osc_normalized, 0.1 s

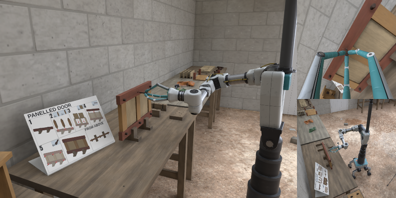R 681 150 1095, 98 19 -2, -2 0 -100, 7, tips 0 -9 198, 10 6 198, -8 5 198. Base. Camera -79 1221 1439, 55 -79 -28, -82 -57 0

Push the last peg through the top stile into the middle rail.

[0.000, 0.000, 0.000, 0.000, 0.000, 0.000, 0.72, 0.000, -0.007, 0.001, 0.012, 0.001, 0.000, -0.004, 0.001, 0.006, 0.000, 0.000, 0.000]
